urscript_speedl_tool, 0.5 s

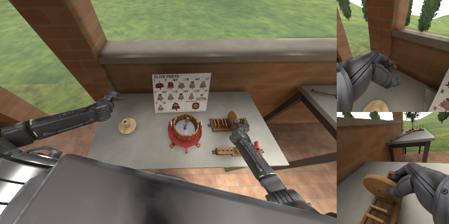R 461 664 358, -2 64 77, 100 0 3, 11, tips 12 25 105, 20 48 106, 5 49 106, -9 34 56, -18 33 50. L -282 494 441, 43 66 62, 79 7 -61, 26, tips 13 -20 104, 18 -59 106, 4 -58 105, -10 -59 102, -23 -60 91. Base. Camera 775, 0 83 55, 100 0 0

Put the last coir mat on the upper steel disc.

speedl(in_tool([0.037, 0.001, -0.030, 0.00, 0.00, 0.00]), a=5) # right
rq_move(255) # right
set_thumb([0.003, 0.037, -0.017]) # right
set_index([-0.004, -0.020, -0.009]) # right
set_middle([0.000, -0.016, -0.010]) # right
set_ring([0.000, 0.000, -0.006]) # right
set_little([0.000, 0.000, -0.005]) # right
speedl(in_tool([0.000, 0.000, 0.000, 0.00, 0.00, 0.00]), a=5) # left
rq_move(172) # left
set_thumb([0.000, 0.000, 0.000]) # left
set_index([0.000, 0.000, 0.000]) # left
set_middle([0.000, 0.000, 0.000]) # left
set_ring([0.000, 0.000, 0.000]) # left
set_little([0.000, 0.000, 0.000]) # left
set_base([0.000, 0.000, 0.000])
